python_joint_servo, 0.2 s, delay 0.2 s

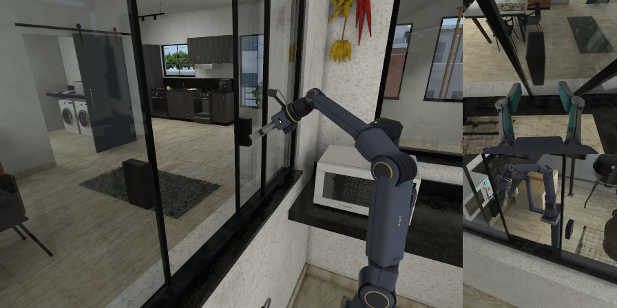R joints -4 -1 -40 72 31 65 -38, 528 -178 1447, 82 0 -58, 0 -100 0, 68. Camera 166 632 1691, 48 -81 -34, -87 -50 -2
arm.servo_j([-0.065, -0.025, -0.693, 1.249, 0.547, 1.130, -0.671])
arm.gripper.move(0.068)

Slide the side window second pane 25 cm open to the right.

arm.servo_j([-0.115, -0.221, -0.678, 1.382, 0.389, 1.133, -0.633])
arm.gripper.move(0.096)
